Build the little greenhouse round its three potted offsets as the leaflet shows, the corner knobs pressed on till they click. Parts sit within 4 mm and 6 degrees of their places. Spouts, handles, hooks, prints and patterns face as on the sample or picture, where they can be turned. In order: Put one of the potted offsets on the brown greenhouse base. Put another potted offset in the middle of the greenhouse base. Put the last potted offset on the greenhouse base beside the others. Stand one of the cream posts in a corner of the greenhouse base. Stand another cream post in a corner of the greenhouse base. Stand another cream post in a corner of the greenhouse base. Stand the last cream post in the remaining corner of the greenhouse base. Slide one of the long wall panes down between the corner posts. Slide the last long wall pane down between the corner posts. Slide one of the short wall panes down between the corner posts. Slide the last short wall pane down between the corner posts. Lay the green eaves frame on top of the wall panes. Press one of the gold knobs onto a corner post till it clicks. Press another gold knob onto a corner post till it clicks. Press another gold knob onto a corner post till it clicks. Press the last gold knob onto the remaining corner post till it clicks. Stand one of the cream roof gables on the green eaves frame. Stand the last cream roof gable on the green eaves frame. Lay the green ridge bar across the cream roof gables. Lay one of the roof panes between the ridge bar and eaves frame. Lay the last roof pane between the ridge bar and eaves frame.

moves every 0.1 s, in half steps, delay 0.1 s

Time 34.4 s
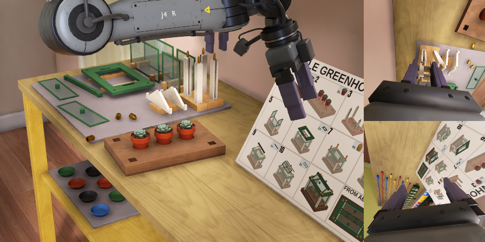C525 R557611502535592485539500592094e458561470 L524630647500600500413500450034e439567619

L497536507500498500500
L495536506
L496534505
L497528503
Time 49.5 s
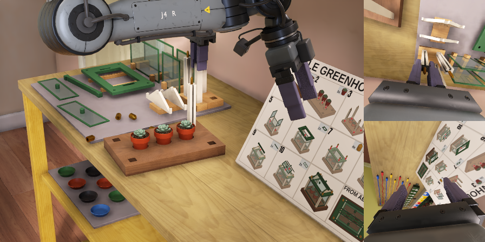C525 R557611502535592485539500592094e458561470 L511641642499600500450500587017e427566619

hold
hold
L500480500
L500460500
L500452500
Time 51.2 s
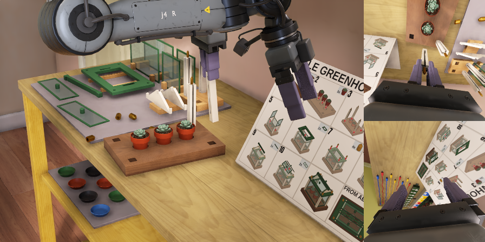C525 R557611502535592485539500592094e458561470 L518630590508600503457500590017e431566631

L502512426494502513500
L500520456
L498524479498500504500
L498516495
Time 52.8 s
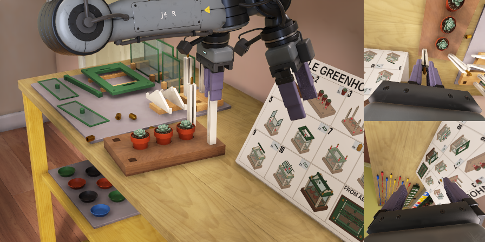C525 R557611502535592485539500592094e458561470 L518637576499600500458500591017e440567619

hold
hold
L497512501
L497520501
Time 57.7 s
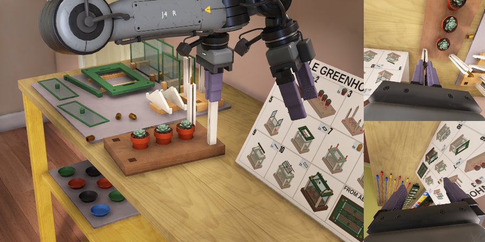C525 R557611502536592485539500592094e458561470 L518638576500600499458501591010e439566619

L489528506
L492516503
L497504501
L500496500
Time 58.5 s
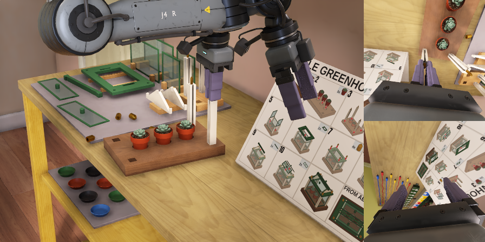C525 R557611502535592485539500592094e458562470 L518637576499600500458500591010e440567619

L500478500
L501456503500500500524
L497454516501498498500
L492462533503496497500
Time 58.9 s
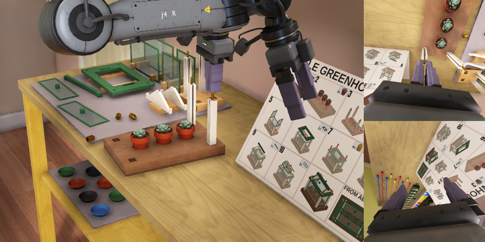C525 R557611502535592485539500592094e458561470 L518630577500600500458500591010e439567619

L486472561506494496500
L482482589507490494500
L478488608508488493500
L476492617510486493500
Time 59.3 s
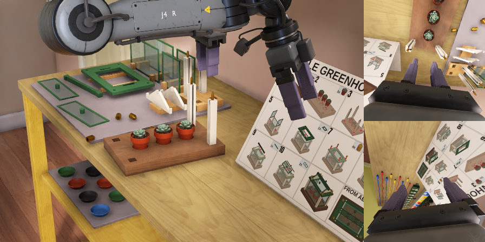C525 R557611502535592485539500592094e458561470 L515625592504600504452498588034e432566627

L476494618510488493500
L476496617506490496500
L475500616501494498500
L475502616497496501500
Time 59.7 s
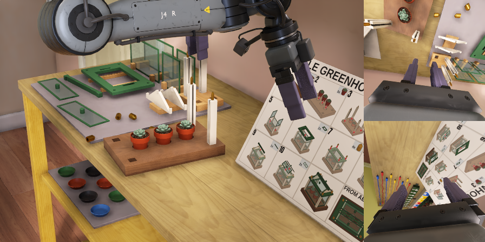C525 R557611502535592485539500592094e458561470 L509623619507599510445496583034e419563635

L475504616496500505500
L476508612492504507500
L476514597491506509500
L482516575492506507500
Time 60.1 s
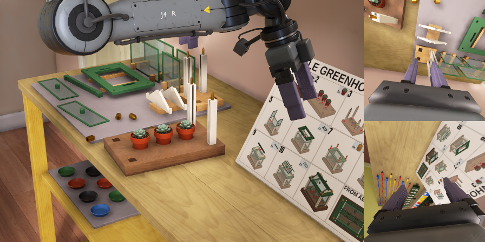C525 R557611502535592485539500592094e458561470 L503624644503600504446498584034e415563616

L491522549493506506500
L501528522
L503518508
hold
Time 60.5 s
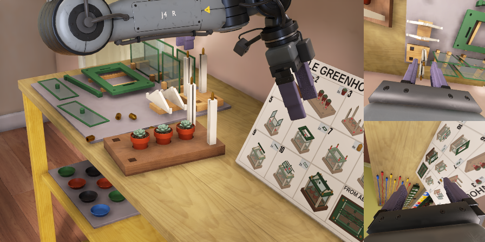C525 R557611502535592485539500592094e458561470 L501629654500600500449500586034e423564609

hold
L503500499
hold
hold
hold
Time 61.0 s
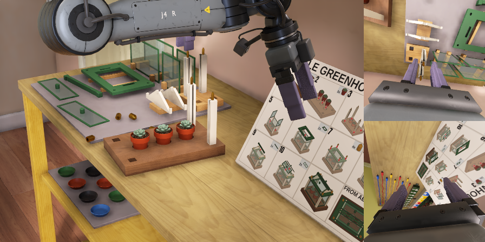C525 R557611502535592485539500592094e458561470 L502630654500600500449500586034e423565610

L504516502
L505532502
L507536503
L507536503
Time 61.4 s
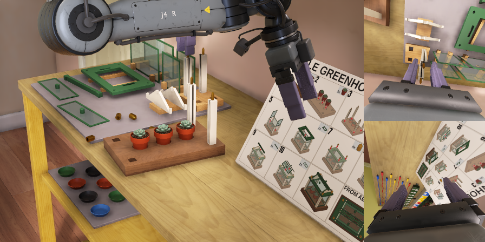C525 R557611502535592485539500592094e458561470 L502634654500600500449500586034e424565611

L507534503
L505528502
L504516502
hold
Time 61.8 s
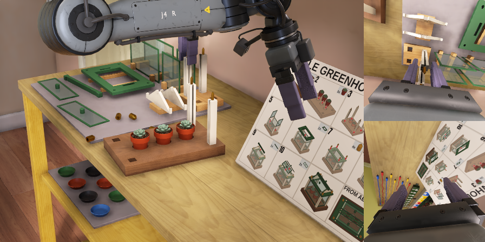C525 R557611502535592485539500592094e458561470 L504641655500600500449500586034e425565614

hold
L500500500500500500466
hold
hold
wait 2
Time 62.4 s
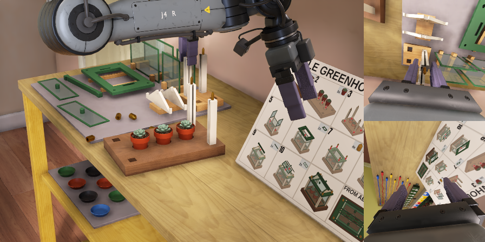C525 R557611502535592485539500592094e458561470 L504641655500600500449500586025e426565615

hold
hold
hold
L500480500
L500460500
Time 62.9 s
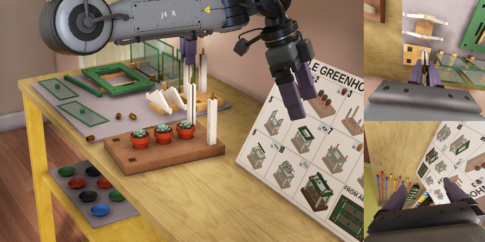C525 R557611502535592485539500592094e458561470 L504641655500600500449500586017e426565615

L500452500500498500500
L500452496
L503456479503492499500
L506464457505482498500
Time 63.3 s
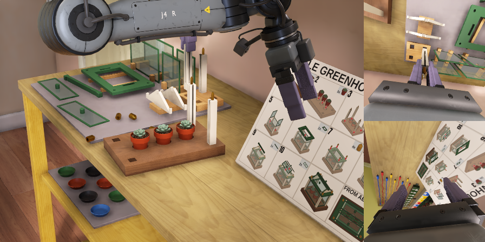C525 R557611502535592485539500592094e458561470 L504630654500600501447500585017e425565612

L502472431510472498500
L493478407512462497500
L479486394511454496500
L468494389508448497500
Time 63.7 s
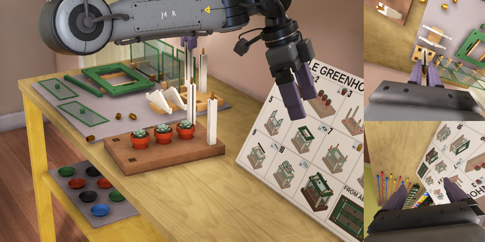C525 R557611502535592485539500592094e458561470 L504624637501600509428494569017e414563622

L455500390507444499500
L444504396504442500500e518488572
L434506403500440500500
L431508404496438498500
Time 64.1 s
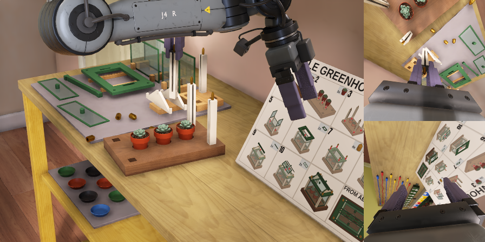C525 R557611502535592485539500592094e458561470 L492624613497599514406493532017e414559645

L425512407495440498500
L420514414493442497500
L415518420490444493500
L416520428489450491500
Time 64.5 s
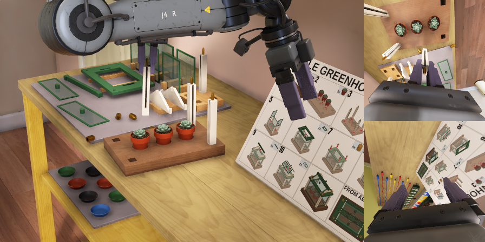C525 R557611502535592485539500592094e458561470 L475627593494600508401495487017e415557650

L424522440491460491500
L437524454494470495500
L458524472495482496500
L479524488497492497500
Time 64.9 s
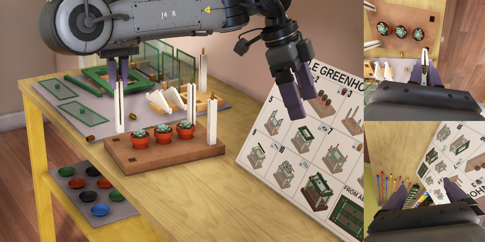C525 R557611502535592485539500592094e458561470 L459632581499600501408499460017e416556653

L493516497
hold
L503500499500500500500
hold
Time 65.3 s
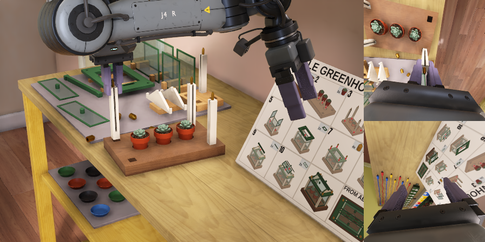C525 R557611502535592485539500592094e458561470 L457635580500600500409500459017e413556652

hold
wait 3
L499504502
L498508504
L498510504
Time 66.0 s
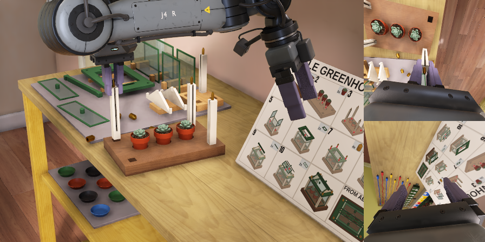C525 R557611502535592485539500592094e458561470 L458635580500600500409500459017e413556652

L499510502
L500508500
hold
L500502500
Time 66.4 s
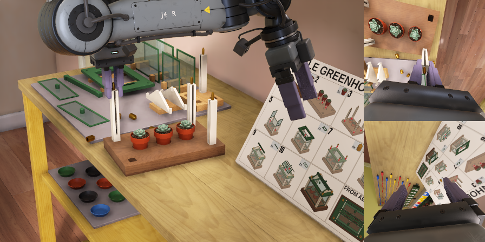C525 R557611502535592485539500592094e458561470 L457637581500600500409500458017e411556650

hold
hold
L499510502
L499518502
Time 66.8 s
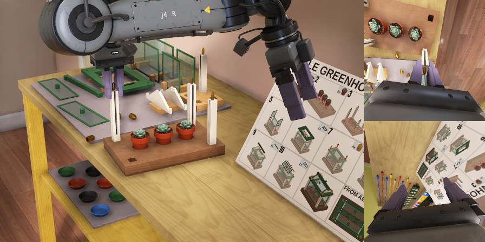C525 R557611502535592485539500592094e458561470 L457637581500600500409500458017e411556650

L499524502
L498526504
L498526504
L498524504
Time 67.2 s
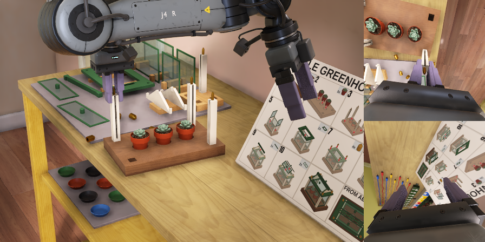C525 R557611502535592485539500592094e458561470 L457641581500600500409500458017e408555647

L497512501
L500502500502500501510
L500500500502500501509
hold
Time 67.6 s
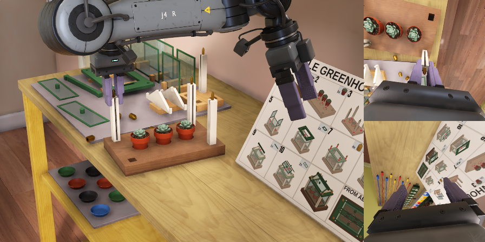C525 R557611502535592485539500592094e458562470 L457642581500600500409500458017e407556647

hold
hold
hold
L500498500
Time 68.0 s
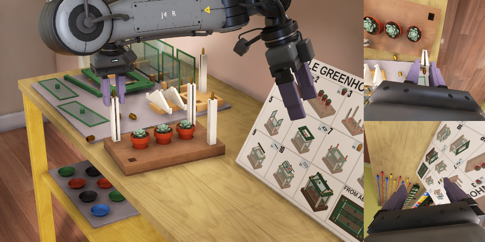C525 R557611502535592485539500592094e458562470 L457642581500600500409500458026e408556647

L500486500
L500476500
L502474501
L502476501
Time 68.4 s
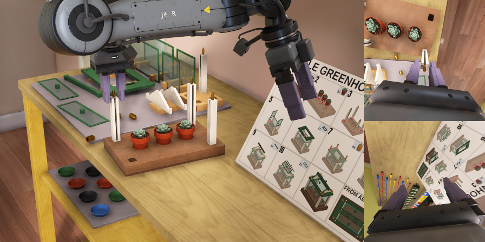C525 R557611502535592485539500592094e458561470 L457639581500600500409500459026e409556649

L500486500
hold
hold
L500502500500500500484
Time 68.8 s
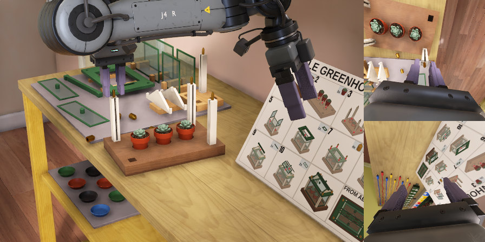C525 R557611502535592485539500592094e458561470 L457636581500600500409500459026e412556651

hold
hold
hold
hold
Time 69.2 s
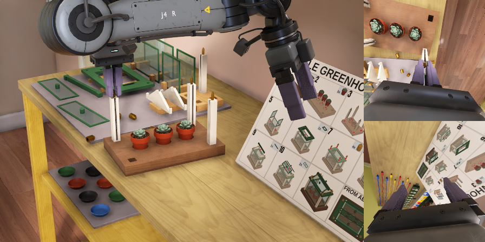C525 R557611502535592485539500592094e458561470 L457636581500600500409500459010e411556651

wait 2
L499508502e497498501
L498516504
L498518505
L496520505
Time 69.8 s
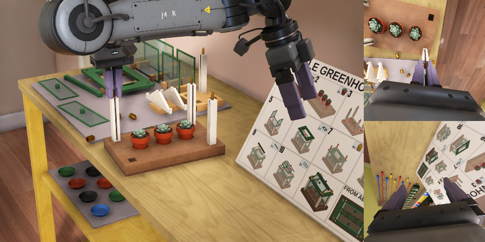C525 R557611502535592485539500592094e458561470 L457638581500600500409500459010e411555650

L495528506
L495536506
hold
hold
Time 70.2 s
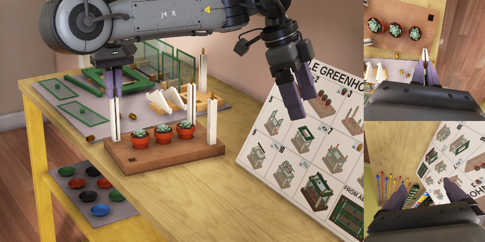C525 R557611502535592485539500592094e458561470 L457638581500600499409499459010e408554649

L496526505
L497514501
L499502497
L500494496
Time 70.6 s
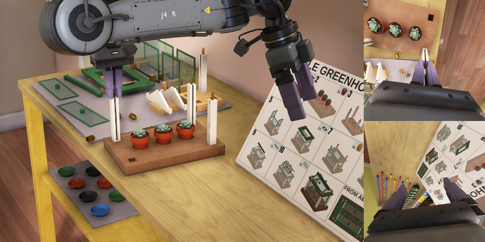C525 R557611502535592485539500592094e458562470 L457638581500600499409500458010e409555650

L502492496
hold
L500498500
hold
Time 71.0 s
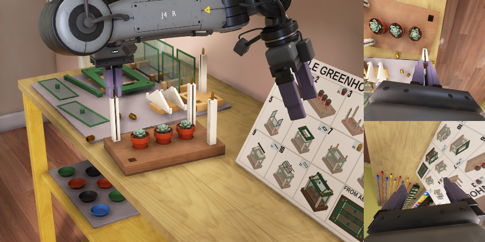C525 R557611502535592485539500592094e458562470 L457637581500600500409500459010e411556651

L500496500
L500480500
L502462501500500500524
L508460512502500501500
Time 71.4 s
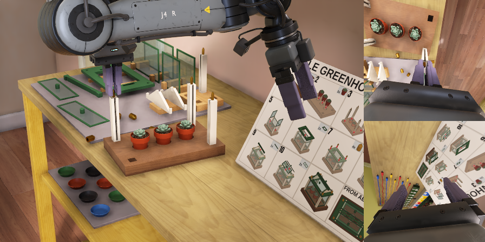C525 R557611502535592485539500592094e458561470 L457635581500600500409500459010e413556652

L515468526504500502500
L527480547506500501500
L540492568509500500500
L552498585511498500500
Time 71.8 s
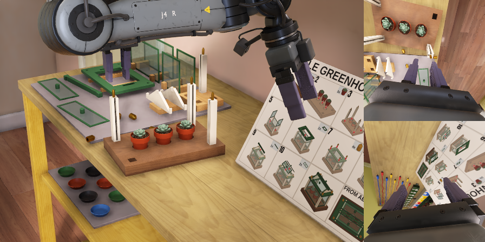C525 R557611502535592485539500592094e458561470 L461627587500600503409501458034e419554659

L558502596513498499500
L563502598513498499500
L565502599513498499500
L565504595512498499500
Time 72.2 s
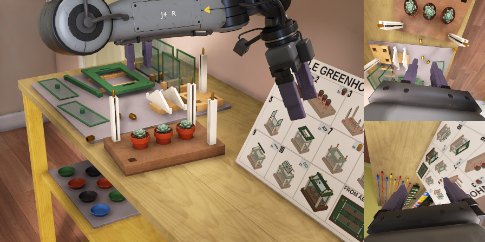C525 R557611502535592485539500592094e458561470 L474627607500599512410505458034e411552658

L569504595509496500500
L570500593505494498500
L571500591503494499500
L574498590498494499500
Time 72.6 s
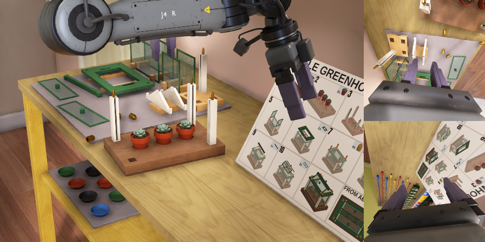C525 R557611502535592485539500592094e458561470 L489627629500598518411508455034e408555647

L577496587492494499500
L575496582486494498500
L574496575483494499500
L565498560483494499500
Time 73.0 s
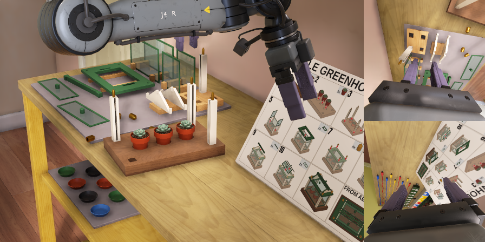C525 R557611502535592485539500592094e458561470 L505627648499599511413505450034e418564627

L554500546486496498500
L532512527492498499500
L515520515
L504514506
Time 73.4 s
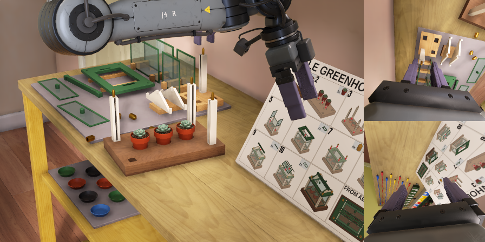C525 R557611502536592485539500592094e458561470 L516628659499600500415499447034e436567619

hold
L500500500498500499500
hold
hold
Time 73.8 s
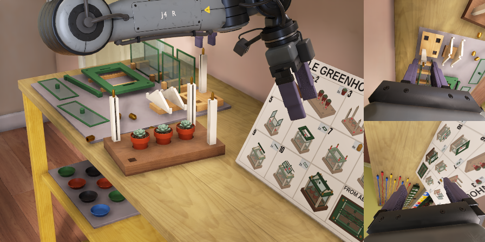C525 R557611502535592485539500592094e458561470 L516630660500600500415500447034e438567619

hold
hold
L500516504
L499532508
L498536505
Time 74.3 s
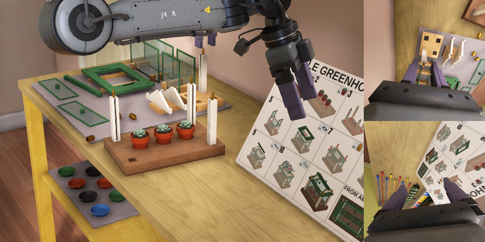C525 R557611502535592485539500592094e458561470 L516631660500600500415499447034e438567618

L497536507503500499500
L497534507
L496528505500500500500
L497516501
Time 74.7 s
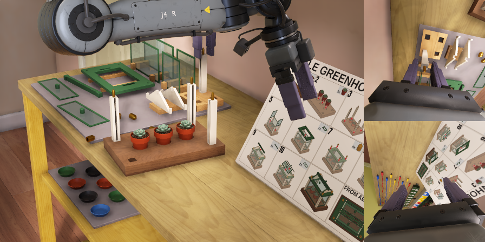C525 R557611502535592485539500592094e458561470 L516639662500600500415500448034e440567616

hold
hold
L499498502500500500466
hold
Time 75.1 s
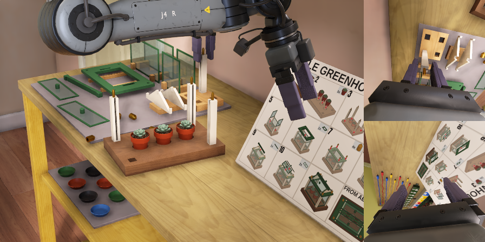C525 R557611502535592485539500592094e458561470 L515641662500600500415500447034e441567616

L500500500
hold
hold
hold
